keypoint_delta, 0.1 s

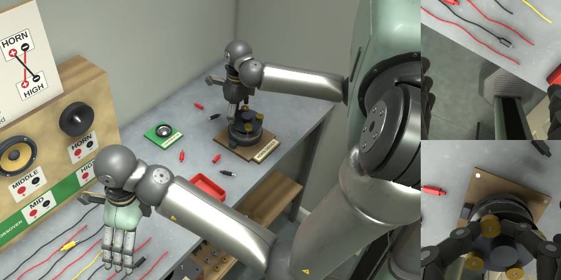R 86 893 965, 0 100 0, 27 0 96, 18, tips 0 -19 144, 23 81 144, 0 16 146, -23 81 144. L -160 800 478, 0 100 0, 25 0 97, 126, tips 0 76 145, 23 -74 147, 0 -74 147, -23 -74 147. Base. Camera 1001, 1 72 69, 100 -1 0

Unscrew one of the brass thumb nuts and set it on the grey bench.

R500499500512501513489501486t500517493i500497502m500473487r500497502 L500500500 B500500500
